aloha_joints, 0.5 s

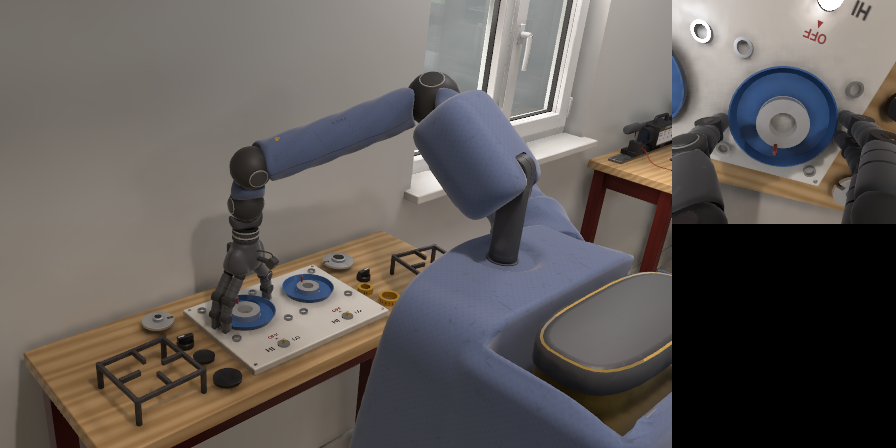R joints 112 24 -116 105 -69 15 63, 749 -64 21, 1 0 -100, -28 96 0, 142, tips 0 -84 177, 15 80 178, -15 81 178. Torso joints 623. Base. Camera -396 716 871, 67 -62 -41, -66 -75 6
[1.958, 0.420, -2.020, 1.824, -1.205, 0.259, 1.091, 0.93, 0.000, -0.084, 0.177, 0.015, 0.080, 0.178, -0.015, 0.081, 0.178, 0.623, 0.000, 0.000, 0.000]

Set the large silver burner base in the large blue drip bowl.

[2.025, 0.464, -2.027, 1.824, -1.229, 0.319, 0.976, 1.00, 0.000, -0.092, 0.177, 0.015, 0.090, 0.178, -0.015, 0.090, 0.178, 0.623, 0.000, 0.000, -0.001]
